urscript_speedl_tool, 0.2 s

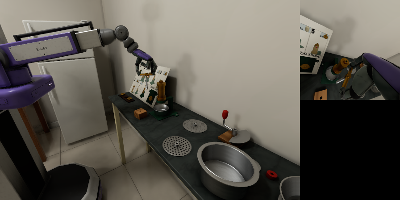R -28 168 765, 0 100 0, 100 0 -1, 62, tips 15 8 122, 23 81 123, 7 90 123, -8 29 64, -17 31 56. Base. Camera 447, -1 40 92, 100 3 0

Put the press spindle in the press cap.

speedl(in_tool([0.016, 0.076, -0.106, 0.00, 0.01, 0.72]), a=5)
rq_move(125)
set_thumb([0.000, 0.000, 0.000])
set_index([0.000, 0.000, 0.000])
set_middle([0.000, 0.000, 0.000])
set_ring([0.000, 0.000, 0.000])
set_little([0.000, 0.000, 0.000])
set_base([0.000, 0.000, 0.00])
